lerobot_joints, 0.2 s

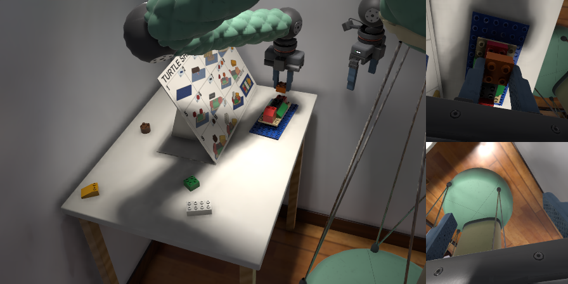R joints -30 15 -10 133 7 -101 18, 320 -226 851, 0 0 -100, -1 -100 0, 110. L joints 55 17 -104 99 51 -74 18, 518 -106 800, 0 0 -100, -96 -29 0, 30. Torso joints 928. Base. Camera -155 839 1548, 56 -52 -65, -71 -70 -5
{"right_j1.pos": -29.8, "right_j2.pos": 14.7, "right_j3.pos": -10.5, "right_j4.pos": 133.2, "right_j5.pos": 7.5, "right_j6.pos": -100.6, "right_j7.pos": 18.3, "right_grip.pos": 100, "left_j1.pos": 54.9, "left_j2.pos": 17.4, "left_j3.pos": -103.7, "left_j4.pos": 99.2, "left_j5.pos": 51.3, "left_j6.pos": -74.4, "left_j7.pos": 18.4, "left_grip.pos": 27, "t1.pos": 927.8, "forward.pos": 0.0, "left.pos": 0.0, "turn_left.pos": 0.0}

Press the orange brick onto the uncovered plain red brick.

{"right_j1.pos": -29.8, "right_j2.pos": 14.7, "right_j3.pos": -10.5, "right_j4.pos": 133.2, "right_j5.pos": 7.5, "right_j6.pos": -100.6, "right_j7.pos": 18.3, "right_grip.pos": 100, "left_j1.pos": 54.9, "left_j2.pos": 17.4, "left_j3.pos": -103.7, "left_j4.pos": 99.2, "left_j5.pos": 51.3, "left_j6.pos": -74.4, "left_j7.pos": 18.4, "left_grip.pos": 0, "t1.pos": 927.8, "forward.pos": 0.0, "left.pos": 0.1, "turn_left.pos": 0.0}
